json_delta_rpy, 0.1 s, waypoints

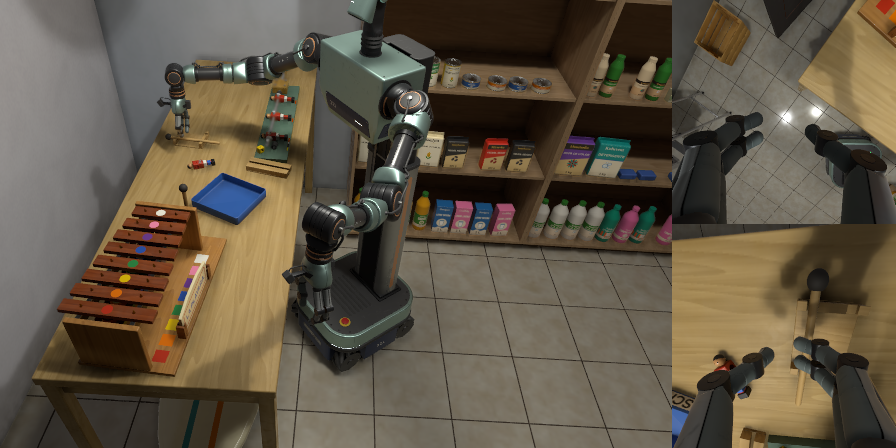R 459 -630 83, 5 8 -100, -60 -80 -10, 21, tips 0 -19 146, 12 19 147, -12 19 147. L 632 545 307, 19 10 -98, -8 -99 -11, 46, tips 0 32 145, 12 -31 146, -12 -31 146. Base. Camera 1064 1160 1260, -46 -58 -67, -81 58 5

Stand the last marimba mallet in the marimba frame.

{"right": {"position": {"x": -12.9, "y": -27.9, "z": -8.3}, "rotation": {"roll": -4.3, "pitch": 2.9, "yaw": -6.6}, "grip": 0.16, "thumb": {"thumb_x": 0.0, "thumb_y": 0.1, "thumb_z": 0.0}, "index": {"index_x": 0.0, "index_y": -0.5, "index_z": 0.0}, "middle": {"middle_x": 0.0, "middle_y": -0.1, "middle_z": 0.1}}, "left": {"position": {"x": -0.2, "y": 0.5, "z": -0.2}, "rotation": {"roll": -0.1, "pitch": 0.1, "yaw": 0.0}, "thumb": {"thumb_x": 0.0, "thumb_y": -0.5, "thumb_z": 0.0}, "index": {"index_x": 0.0, "index_y": 0.4, "index_z": -0.1}, "middle": {"middle_x": 0.0, "middle_y": -0.1, "middle_z": -0.1}}, "base": {"forward": 0.2, "left": 0.9, "turn_left": 0.0}}
